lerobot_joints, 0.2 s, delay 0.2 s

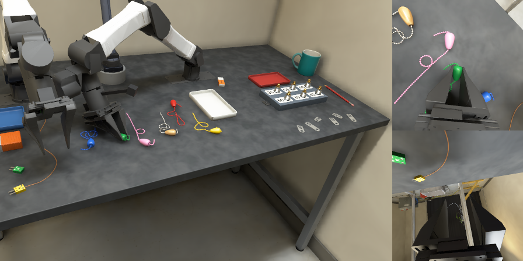R joints 6 -1 123 13 90 1, 454 -258 85, 70 8 -71, -10 99 1, 50. L joints 65 56 56 71 120 -84, 373 -76 20, 44 25 -86, 50 -86 1, 19. Camera 1101 -306 582, -69 44 -57, 46 88 12
{"right_j1.pos": 5.8, "right_j2.pos": -0.8, "right_j3.pos": 122.9, "right_j4.pos": 13.3, "right_j5.pos": 89.5, "right_j6.pos": 0.7, "right_grip.pos": 67, "left_j1.pos": 64.8, "left_j2.pos": 55.6, "left_j3.pos": 56.2, "left_j4.pos": 70.8, "left_j5.pos": 120.2, "left_j6.pos": -84.1, "left_grip.pos": 25}

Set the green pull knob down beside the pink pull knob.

{"right_j1.pos": 5.8, "right_j2.pos": -0.8, "right_j3.pos": 122.9, "right_j4.pos": 13.3, "right_j5.pos": 89.5, "right_j6.pos": 0.7, "right_grip.pos": 67, "left_j1.pos": 64.7, "left_j2.pos": 56.4, "left_j3.pos": 55.1, "left_j4.pos": 71.3, "left_j5.pos": 120.2, "left_j6.pos": -84.3, "left_grip.pos": 24}
